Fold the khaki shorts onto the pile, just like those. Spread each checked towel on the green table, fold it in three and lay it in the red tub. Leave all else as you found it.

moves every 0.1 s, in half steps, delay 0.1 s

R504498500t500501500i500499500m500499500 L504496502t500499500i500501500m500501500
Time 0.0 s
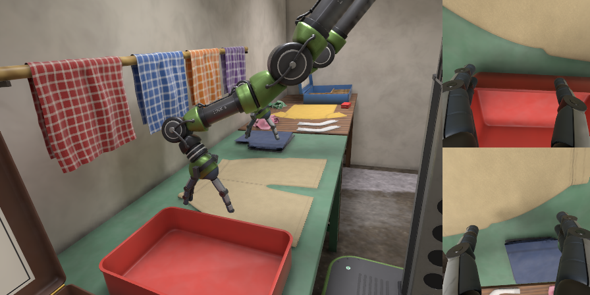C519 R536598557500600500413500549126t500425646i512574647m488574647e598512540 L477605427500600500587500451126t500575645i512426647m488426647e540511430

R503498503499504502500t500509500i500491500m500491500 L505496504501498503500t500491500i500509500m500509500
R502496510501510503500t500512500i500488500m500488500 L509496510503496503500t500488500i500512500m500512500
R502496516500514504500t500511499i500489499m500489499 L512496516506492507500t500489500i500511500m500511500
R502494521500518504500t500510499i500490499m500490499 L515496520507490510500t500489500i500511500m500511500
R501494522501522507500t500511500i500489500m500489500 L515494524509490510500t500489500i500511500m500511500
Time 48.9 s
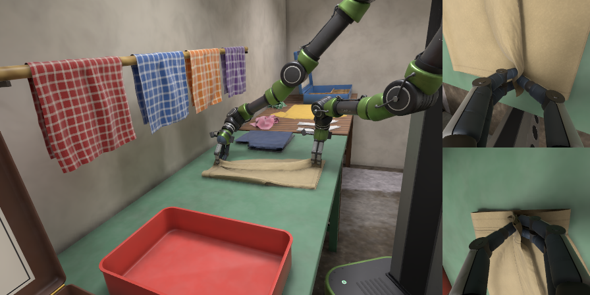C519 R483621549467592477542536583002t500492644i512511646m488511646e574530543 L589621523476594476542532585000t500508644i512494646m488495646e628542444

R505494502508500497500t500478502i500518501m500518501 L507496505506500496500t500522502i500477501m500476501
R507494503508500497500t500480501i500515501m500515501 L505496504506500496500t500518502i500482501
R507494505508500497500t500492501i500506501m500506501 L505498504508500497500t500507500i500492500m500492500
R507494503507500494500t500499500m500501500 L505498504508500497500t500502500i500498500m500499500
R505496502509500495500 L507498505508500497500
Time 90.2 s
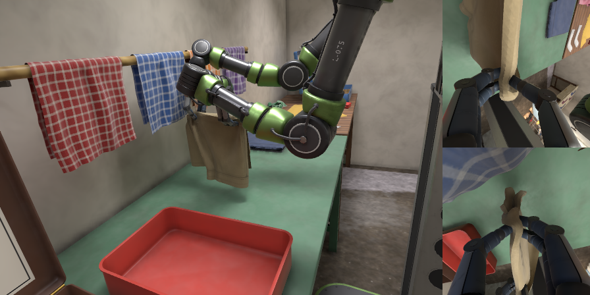C519 R469555506501600500565500576003t500488643i512508645m488507646e560525498 L505553477536583543554444563002t500495641i512475646m488476645e544548400

hold
hold
hold
hold
hold
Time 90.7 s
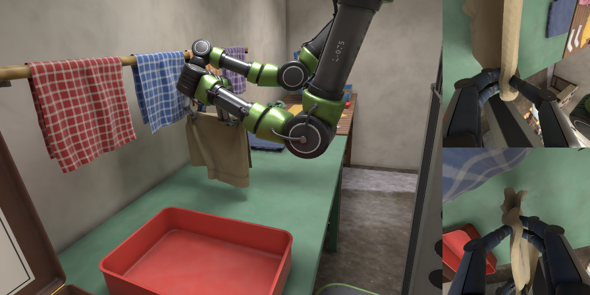C519 R469555506501600500565500576003t500488643i512508645m488507646e560525498 L505553477536583543554444563002t500495641i512475646m488476645e544548400

hold
hold
hold
B500498501
B499493502
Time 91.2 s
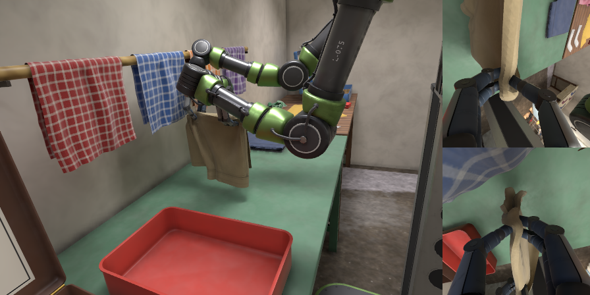C519 R469555506501600500565500576003t500488643i512508645m488507646e560525498 L505553477536583543554444563002t500495641i512475646m488476645e545548400

B497486503
L507498503 B495478505
B494470506
B493463508
B492457509
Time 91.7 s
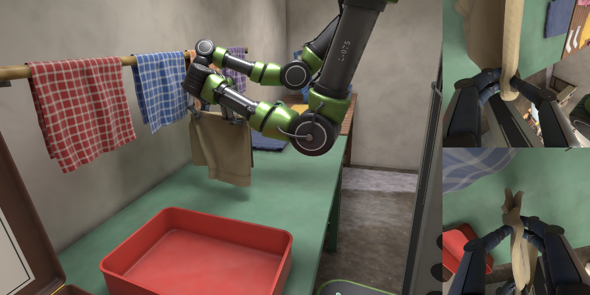C519 R474555512501600500563499577003t500488643i512508645m488507646e567525507 L511553483535583544552444564002t500495641i512475646m488476645e554548408

B491452511
B490447512
B489442513
B489437514
B488434515
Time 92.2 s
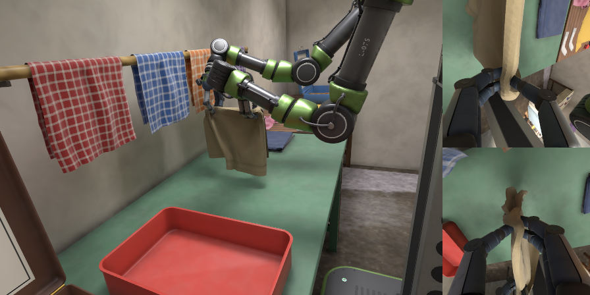C519 R489555527501600500560499580003t500488643i512508645m488507646e582525527 L527553500533583545550444566002t500495641i512475646m488476645e573548428

B487431515
B487429515
B487427516
B487427517
B487428516
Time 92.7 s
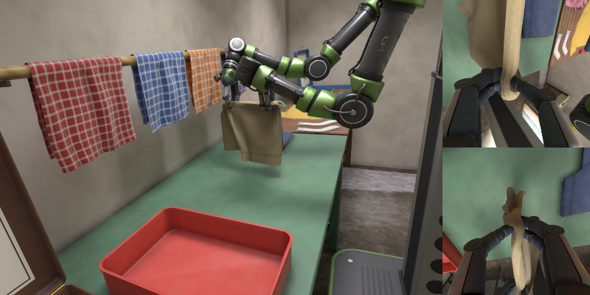C519 R507555549501600500555500583003t500488643i512508645m488507646e601525555 L547553525531583547546444569002t500495641i512475646m488476645e598548455

B487429516
B487431515
B487433515
B488437514
B489440513
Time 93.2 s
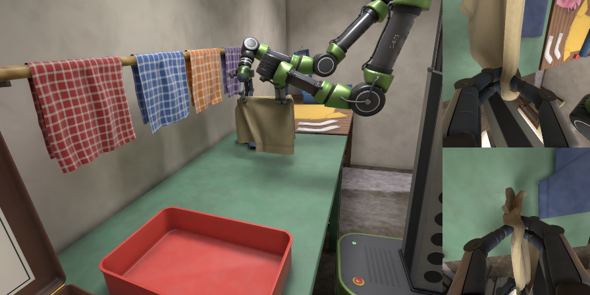C519 R525555572501600500550500586003t500488643i512508645m488507646e617525582 L565553550528583549542444572002t500495641i512475646m488476645e620548483

B490445512
B491450511
B492457510
B493463509
B494469507
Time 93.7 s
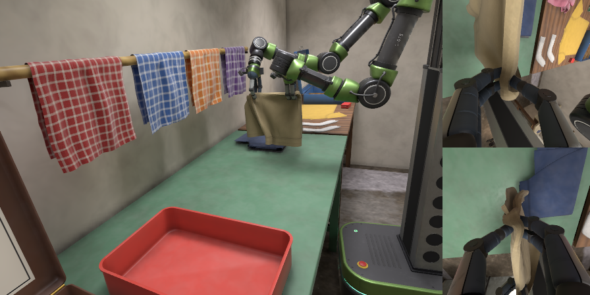C519 R536555590501600500547500588003t500488643i512508645m488507646e627525602 L578553569526583550539444573002t500494641i512475646m488476645e634548503

B495476505
B497483504
B498491502
hold
hold
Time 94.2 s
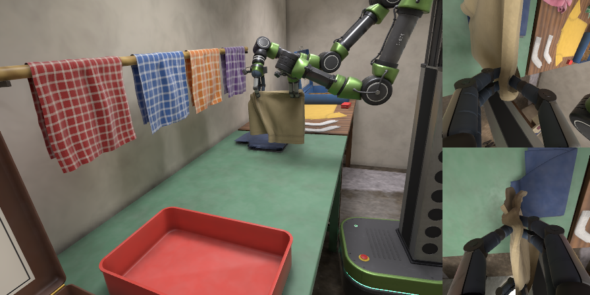C519 R540555596501600500546500589003t500488643i512508645m488507646e630525608 L582553576525583550538444574002t500494641i512475646m488475645e638548509

hold
hold
hold
hold
R504498502 L504498502
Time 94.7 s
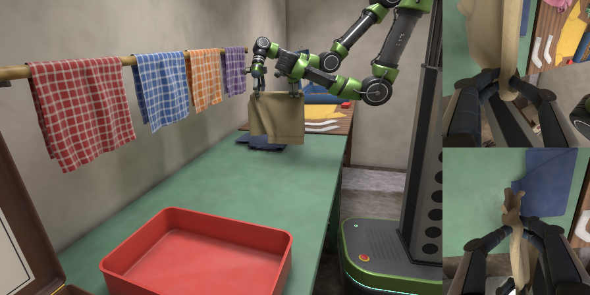C519 R540555595501600500546499589003t500488643i512508645m488507646e630525608 L582553575525583550538444574002t500494641i512475646m488475645e638548509

hold
hold
hold
hold
hold
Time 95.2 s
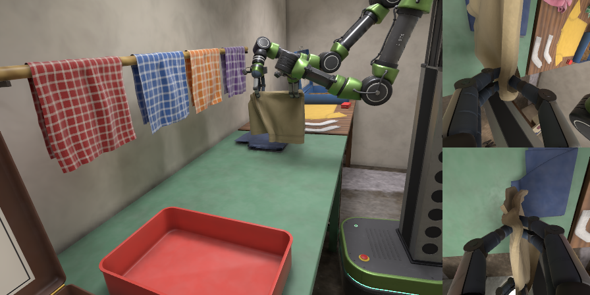C519 R540555595501600500546500589003t500488643i512508645m488507646e631525608 L582553575525583550538444574002t500494641i512475646m488475645e638548509

hold
hold
hold
hold
R502496501
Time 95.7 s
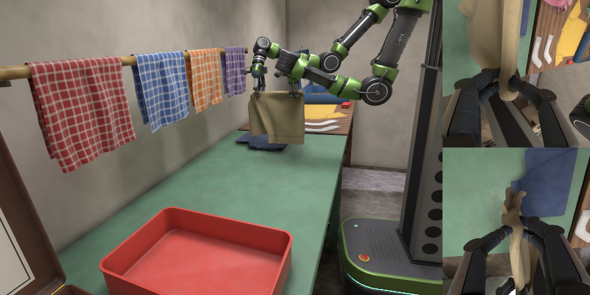C519 R540555595501600500546500589003t500488643i512508645m488507646e631525608 L582553575525583550538444574002t500494641i512475646m488475645e638548509

Re493500501 Le495504502
Re493506501 L503496499e492510503
R502496501e490512502 Le489518504
Re488518501 Le487524505
Re486522502 Le484530506
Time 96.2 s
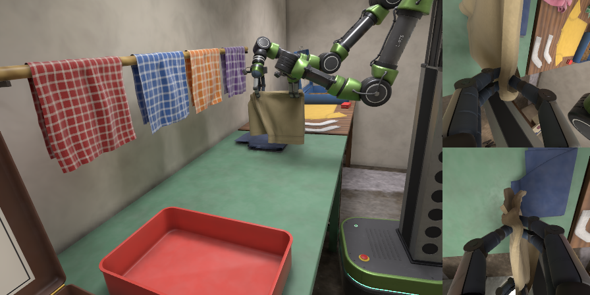C519 R540555595500600500546500589003t500488643i512508645m488507646e630527608 L582553575525583550538444574002t500494641i512475646m488475645e637550509

Re484526502 Le482536507
R502494501e482530501 L504496502e477540507
Re479532502 Le474544508
Re479534502 Le474546510
Re478534501 Le472546509
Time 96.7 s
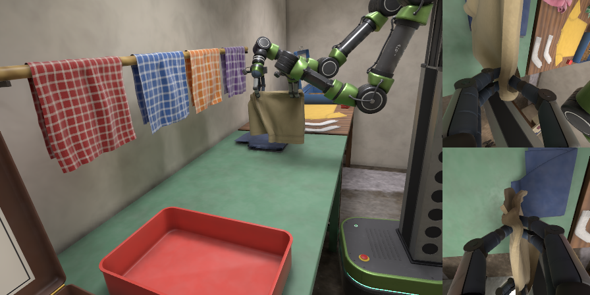C519 R540555595500600500546500589003t500488643i512508645m488507646e627534608 L582553576525583550538444574002t500494641i512475646m488475645e633558510

Re478532501 Le470546509
Re478532501 Le469544510
Re478530501 Le469544510
Re478530501 Le469542510
Re479528502 Le470540509
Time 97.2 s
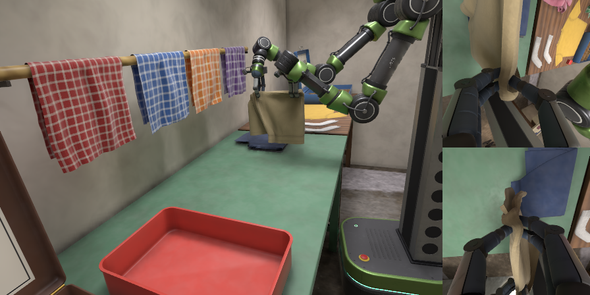C519 R540555595500600500546500589003t500488643i512508645m488507646e624541608 L582553576525583550538444574002t500494641i512475646m488475645e628567512

R502496501e479524502 L503498499e472534509
Re482518501 Le477530507
Re486514502 Le480524506
L504500500
R504498502e491506500 Le489512504
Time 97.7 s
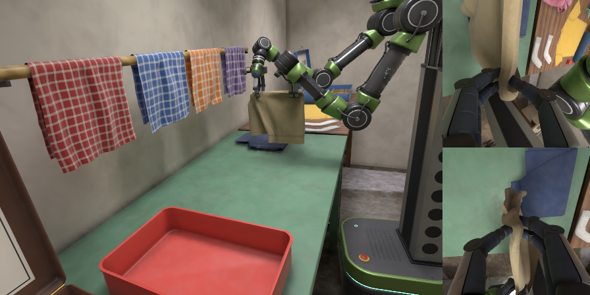C519 R540555595500600500546500589003t500488643i512508645m488507646e621546608 L582553575525583550538444574002t500494641i512475646m488475645e623573514

hold
hold
R502498501
hold
hold
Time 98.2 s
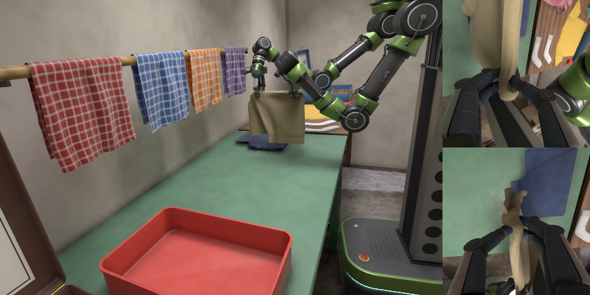C519 R540555595501600500546500589003t500488643i512508645m488507646e620546608 L582553576525583550538444574002t500494641i512475646m488475645e623574514

hold
hold
hold
R489498495501500503500 L490500493
R476498489505498504500 L476500489501498503500
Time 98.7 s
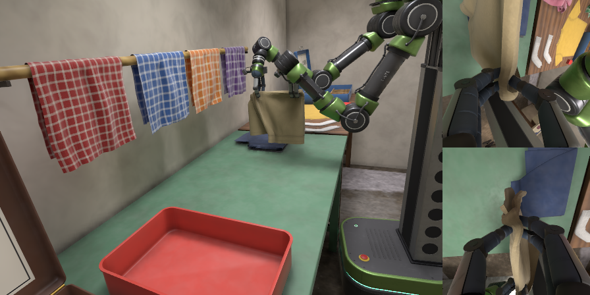C519 R540555595500600500546500589003t500488643i512508645m488507646e620546608 L582553576525583550538444574002t500494641i512475646m488475645e623574514

R463498484508498506500 L462500483
R456498481509498509500 L456500481501496503500
R451498478511500509500 L451500478501496503500
R449498477511500509500 L448500479502496505500
R448498479511498509500 L445500480i500523492
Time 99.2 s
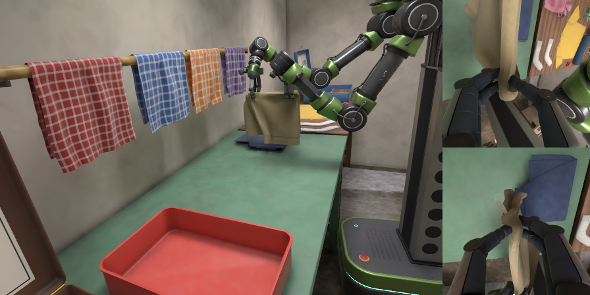C519 R532555592496600506545497589003t500488643i512508645m488507646e617541605 L574553572523583551537444574002t500494641i512475646m488475645e618571513

R446498478512498512500 L445500480502496505500
R446498478512498512500 L444500479502496505500
R444498478514498513500 L444502479502496505500
R444500478514498513500 L444502479502496505500
R444500479516498514500 L443504481502494505500
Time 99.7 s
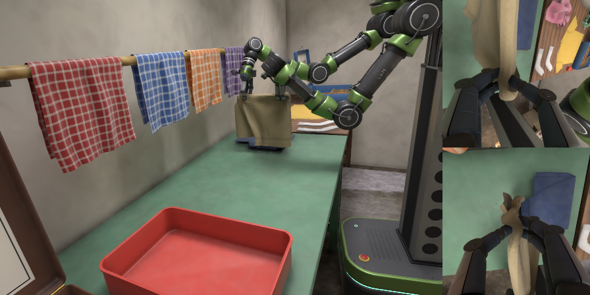C519 R520555587490599514545492589003t500488643i512508646m488507645e613534600 L562553569520583553538444574002t500494641i512475646m488475645e612568511

R443502481515498515500 L441506480501494507500
R440504482515498515500 L438506481503494508500
R439508484513498515500 L437510483503494508500
R441510485514498513500 L437510483503494508500
R447514485513498515500 L445514486500494509500
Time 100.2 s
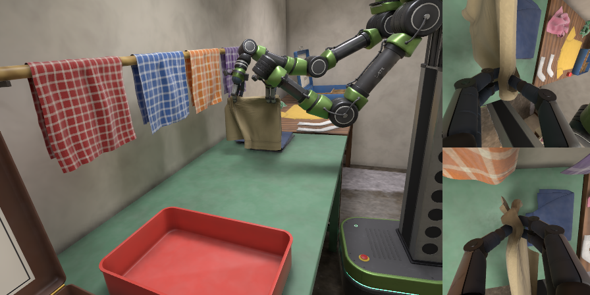C519 R508557584481595523544487589002t500488643i512509646m488507645e609524595 L550555565514582555537444574002t500494641i512475646m488476645e607565509

R458516490513496515500 L457518489500494509500
R475522498 L473522497499496508500
R490526507504498506500 L489528504498498505500
R504536519498500499500 L503536517495500502500
R513542530495502496500 L514544528493500501500
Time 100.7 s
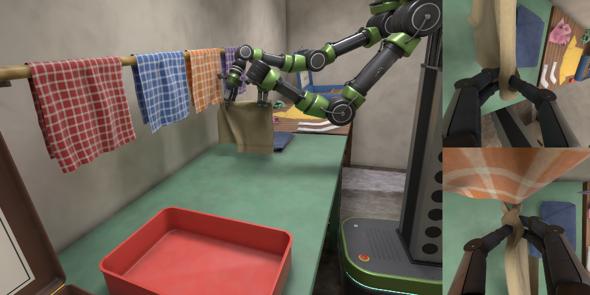C519 R501561582475592529544484588002t500488643i512509646m488507645e608521594 L543559564509583555538446575002t500494641i512475646m488476645e606564509

R518548539492502494500 L521550538491502500500
R523550543490502493500 L523550541491502500500
R524548544487502494500 L525550542489502500500
R526544544485502494500 L524546544488502501500
R525540546483502495500 L526544544487502501500
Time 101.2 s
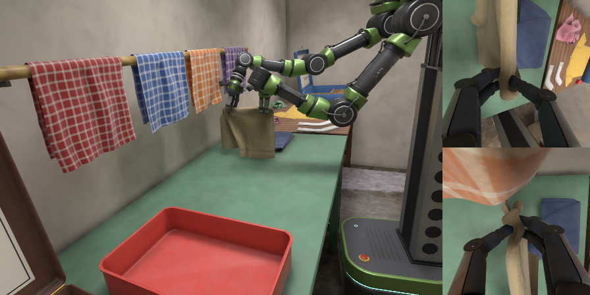C519 R504571589479595524544487589002t500488643i512509646m488507645e610527599 L546569571510586550539451578002t500494641i512475646m488476645e610567513

R527540547483500495500 L525542546486502502500
R526538549483500495500 L527542547487502501500
R526538549483500495500 L527540547487502501500
R526534549483502495500 L527538547487502501500
R526534549485500495500 L527534547487502501500
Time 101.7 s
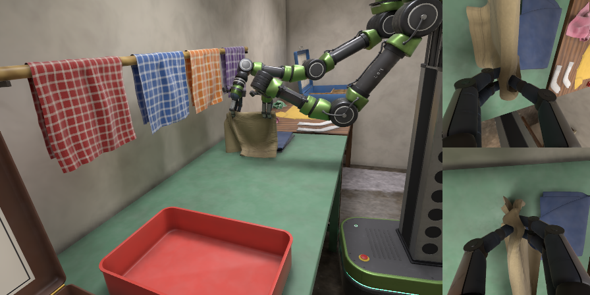C519 R508579598483598513544496589002t500488643i512508646m488507645e612533607 L550578580511590541541458581002t500494641i512475646m488475645e614568517

R526532549486500498500 L526532549486502502500
R526530549487500499500 L526532549485502504500
R527530547487500501500 L526530549484502506500
R527526547487500501500 L527530547484500506500
R527528547487500501500 L527528547487500505500
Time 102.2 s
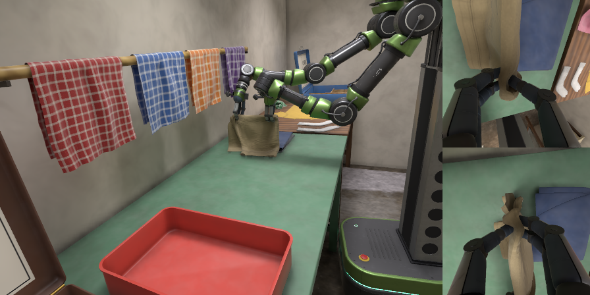C519 R513586608485599503545504589002t500488643i512508645m488507645e616539614 L555584589509594532543467584002t500494640i512475646m488475646e616568523

R525524546488500501500 L527526547487500505500
R524524544489500500500 L526524544487500505500
R523522543491500500500 L526522544487500505500
R523520541491500500500 L525520542487500505500
R523518541490500502500 L523520541489500504500
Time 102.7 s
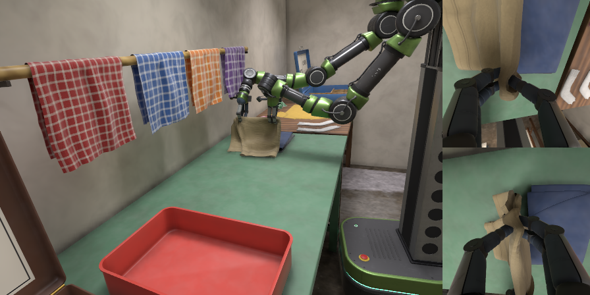C519 R517591616485599496545511589002t500488643i512508645m488507645e619543620 L559590598506597523544477587001t500494640i512475646m488475646e619568528

R522516538490500502500 L522518538489500504500
R521514538491500500500 L521516538491500505500
R520514533493500501500 L520514533492500503500
R518512530493500501500 L518512530492500503500
R513508519 L513508519
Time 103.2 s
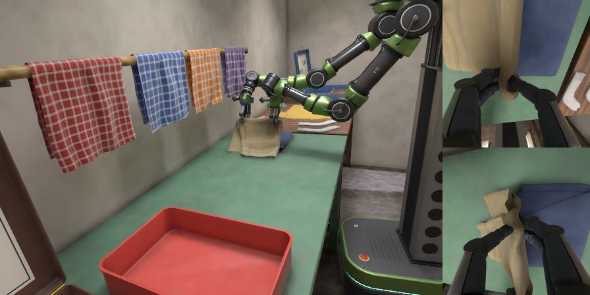C519 R521594624484598490544516588002t500488643i512508645m488507645e622546624 L563594605504599516544484588001t500494640i512475646m488475646e620567532

hold
hold
hold
hold
hold
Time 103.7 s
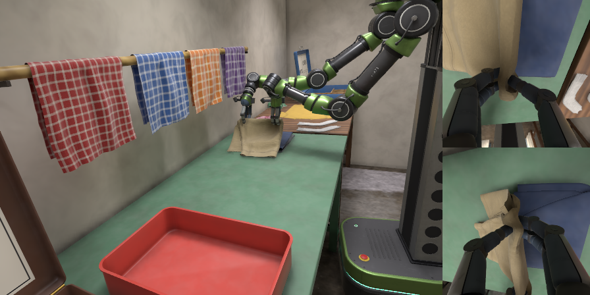C519 R522595626484598488544518588002t500488643i512508645m488507645e623546625 L564595607503599514544486588001t500494640i512475646m488475646e621567533

L503498499
hold
R503496499
hold
hold
hold
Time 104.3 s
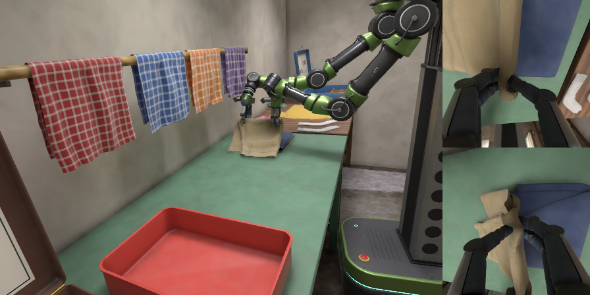C519 R522595626484598488544518588002t500488643i512508645m488507645e623546625 L564595607503599514544486588001t500494640i512475646m488475646e621567533

R507502505 L507502505497500501500
R510506511497500501500 L510506511495500502500
R514510517 L514512517492500503500
R517512521495500502500 L516514523491500505500
R518514523494500504500 L519516526491500505500
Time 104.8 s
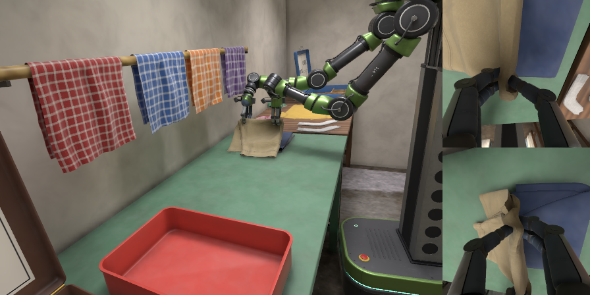C519 R523597628483598487544519588002t500488643i512508645m488507645e624547627 L565596609502599511545489589001t500494640i512475646m488475646e621567535

R520516529494500504500 L520518529490500507500
R521518531494500504500 L521520531489500506500
R523520532494500504500 L523522532488500508500
R525522533494500504500 L524522535486500507500
R524522535494500504500 L526524536486500507500
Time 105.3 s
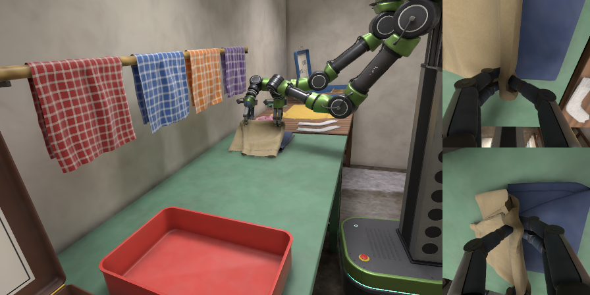C519 R527600634481597483544523587002t500488643i512508645m488507645e628550630 L569600615498600504545498589001t500494640i512475646m488475646e623565540

R524522535493500506500 L526524536486500507500
R525522537492500503500 L525526537486500507500
R525524537491500505500 L525526537485500509500
R525524537 L525526537485500509500
R523524537493502506500 L525526537488500508500
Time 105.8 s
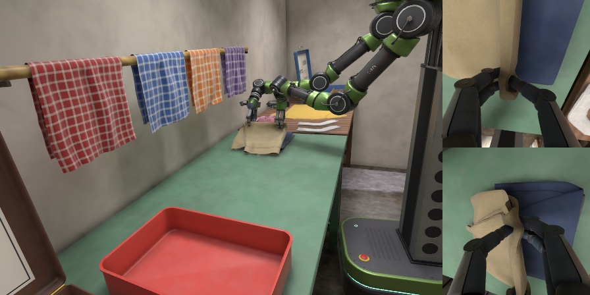C519 R531605641478595478543529586002t500488643i512508645m488507645e631552634 L573606622493600493545509589001t500494640i512475646m488475646e625563546

R523524537494502508500 L523524537490500509500
R522524534494502508500 L523526537490500507500
R522522534496502509500 L522524534490500507500
R521522531496502509500 L520524533490500507500
R519522530496502509500 L519522530492502508500
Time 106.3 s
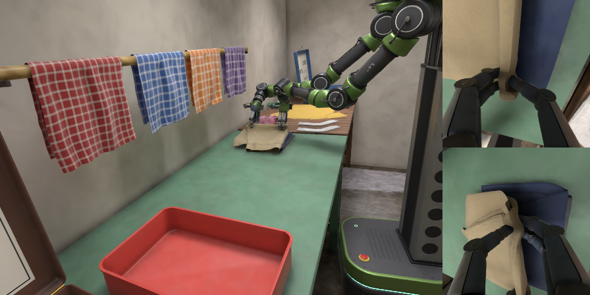C519 R535610648473593475542535584002t500488643i512508645m488507645e635554638 L577611630489598485544518588001t500493640i512475646m488475646e627559553

R518520528494502508500 L518520528493502506500
R517518525495502507500 L517518525493500506500
R516516523495502507500 L514516522494500504500
R513512519498502505500 L513514519496500505500
R510508513 L510510513
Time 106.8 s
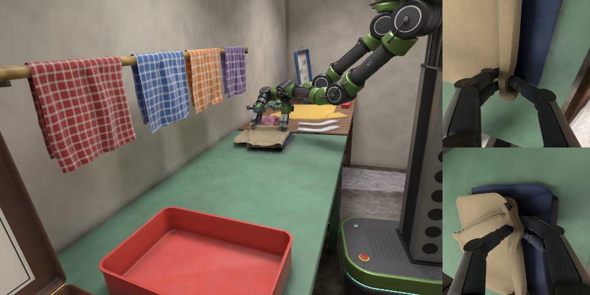C519 R538615654468591472541540582002t500488643i512508645m488507645e637554641 L580615635485597480544525586001t500493640i512475646m488475646e627555558

hold
hold
L503502499500500500500
hold
hold
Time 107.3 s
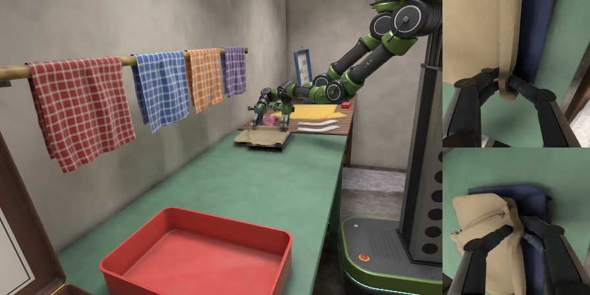C519 R539616655467590472541540582002t500488643i512508645m488507645e637555641 L581616637483596479544526586002t500494640i512475646m488475646e628554560

hold
R503498499499500502500
R504498502497502503500 L504500502497500501500
R506498507493502506500 L507502505495500502500
R509498510491502509500 L509502510491500505500
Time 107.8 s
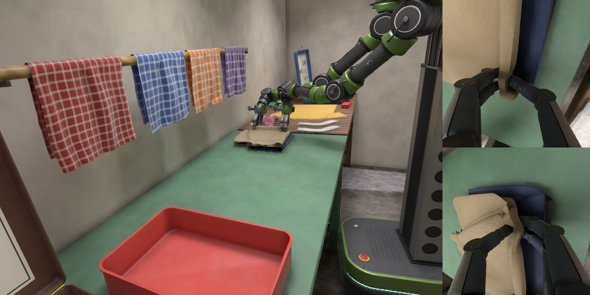C519 R539616655466589471541542581002t500488643i512508645m488507645e638555642 L581616637483596477543528586002t500494640i512475646m488475646e628553561

R510498513491502511500 L510504513489500506500
R510498511491502511500 L510502513489500506500
R509498510491504509500 L511502509489500506500
R506498507493502506500
R504498502
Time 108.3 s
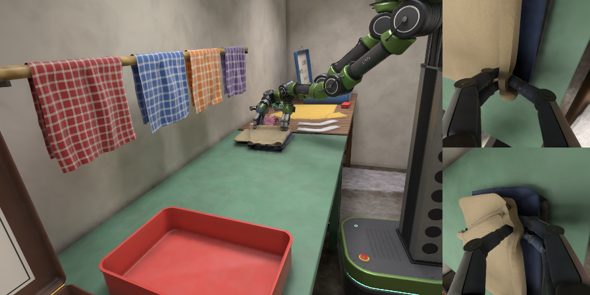C519 R540616658460585466539550577002t500488643i512508645m488507645e639555644 L582617640479593470542536583001t500494640i512475646m488475646e628547566

Ri500479489
L503500499500500500500
hold
hold
L503500497
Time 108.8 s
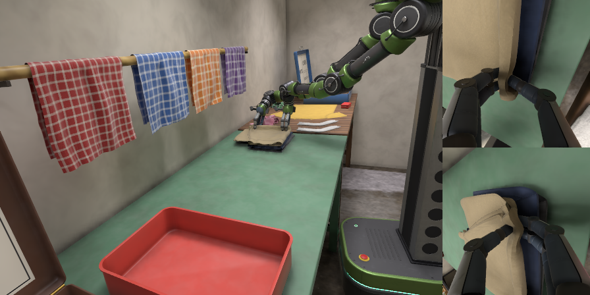C519 R540616658460585465539550577002t500488643i512508645m488507645e639555644 L582617640478593469542537583001t500494640i512475646m488475646e628546567

hold
Rt500524487i500481490m500481490 Lt500483488i500522492m500520493
R503496499t500510495i500494496m500495496 Lt500500498i500514496m500512497
R504496502t500491501i500513501m500514501 L503500499t500525505i500501500m500501500
R505494502t500481502i500521501m500523501 L504498500t500532505i500495501m500495501
R505494502t500478503i500522501m500523501 Lt500533503i500492501m500492501
R505494502t500486502i500514501m500514501 L503496499t500524501m500492501
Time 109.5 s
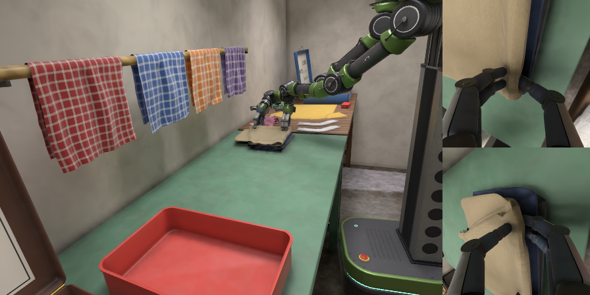C519 R541616659460585465539550577029t500476644i512523646m488522646e640555644 L583617640479593469542537583027t500518645i512473646m488473646e628546567

R505494502t500495500i500505500 L503496499t500511500i500497500m500496500
R505496502m500505501 Lt500501500m500499500
R505494502t500501500i500499500m500505501 L502494501m500501500
R505494502
R505494502m500504500 L503494499t500499500
